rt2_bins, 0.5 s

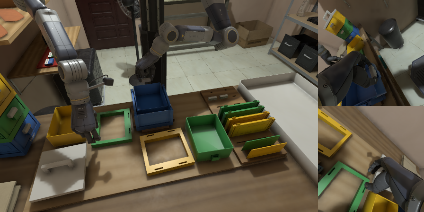R 546 -331 106, -20 0 -98, 98 -1 -20, 34, tips 15 22 125, 24 71 125, 6 71 126, -10 40 66, -21 39 59. L 285 -106 126, 10 1 -99, -1 100 1, 24, tips 15 -20 124, 15 -73 125, 7 -45 64, -10 -42 56, -22 -41 51. Base. Camera 980 -164 627, -70 12 -70, 19 98 -2

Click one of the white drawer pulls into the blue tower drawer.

0 128 128 128 128 128 128 164 128 128 128 128 128 128 128 128 128 128 128 128 128 128 128 153 128 122 128 128 128 231 128 128 128 128 128 128 128 128 128 128 128 128 128 128 128 128 128 128
